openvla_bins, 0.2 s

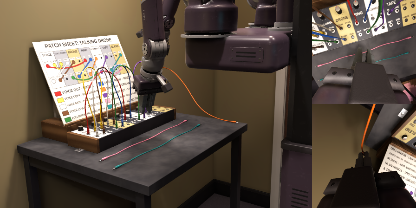R -10 -158 1567, -20 78 59, -9 58 -81, 6. L -36 14 1227, -15 82 55, 89 -13 43, 15. Base. Camera 409, -3 -97 -24

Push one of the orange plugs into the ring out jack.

133 123 119 133 105 110 0 125 129 124 129 128 130 41 128 128 128
